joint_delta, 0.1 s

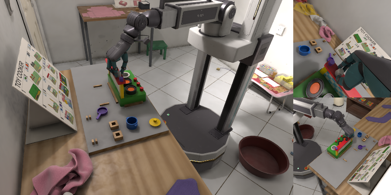R joints -1 92 70 2 -55 -3, 709 27 1013, 0 0 -100, 100 5 0, 18, tips 15 31 122, 24 65 123, 6 63 123, -8 28 65, -17 31 57. Torso joints 695. Base. Camera 1080 712 1473, -49 -62 -61, -81 59 4

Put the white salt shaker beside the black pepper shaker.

R500500500500500500509t500495500i500504500m500505500r499500500l501500501
